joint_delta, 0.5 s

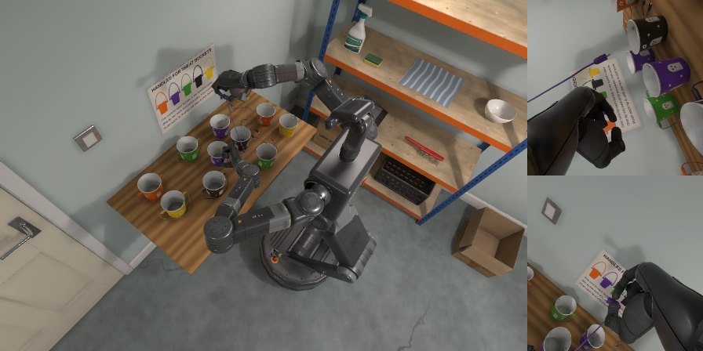R joints 121 -1 -71 72 63 -91 61, 506 115 1324, 30 5 -95, 94 17 31, 0, tips 19 35 107, 20 55 108, 6 46 62, -10 43 56, -22 41 51. L joints 102 62 -115 139 3 -58 23, 473 191 1031, 84 34 -42, -39 92 -5, 2, tips 18 -35 106, 19 -59 108, 6 -44 74, -10 -40 66, -22 -39 60. Torso joints 300. Base. Camera -79 730 2143, 26 -45 -85, -80 -60 7

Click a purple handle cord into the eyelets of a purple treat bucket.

R501499500499500499501499t501508496i500493496m500500500r500500500l500500501 L418341483480332317498499t500500500i500500500m500500499r500500499l500500500 B500500500
